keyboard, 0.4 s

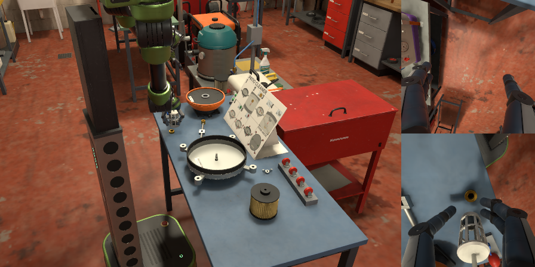R -168 1038 1692, -3 100 0, -100 -3 6, 43, tips 0 -31 145, 12 30 147, -12 30 147. L -210 945 2175, 6 99 15, -89 12 -45, 126, tips 0 75 145, 12 -74 147, -12 -74 147. Base. Camera 1099, -1 55 84, 100 2 0

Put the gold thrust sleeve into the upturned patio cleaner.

R> a1 f3 s1
